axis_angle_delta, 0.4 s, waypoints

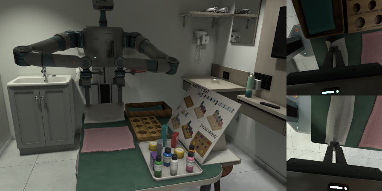R 474 -117 103, 0 0 -100, 100 3 0, 9. L 470 83 105, 0 0 -100, 100 3 0, 9. Base. Camera 1737 -34 525, -94 20 -28, 20 98 2

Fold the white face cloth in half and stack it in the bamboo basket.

right position: -0.1 0.4 5.8; rotation: 0.74 0.21 0.64 0.3; gripper: 0.6
left position: -0.2 0.4 5.6; rotation: -0.74 0.59 -0.33 0.4; gripper: 0.6
base: 0.0 0.0 0.0
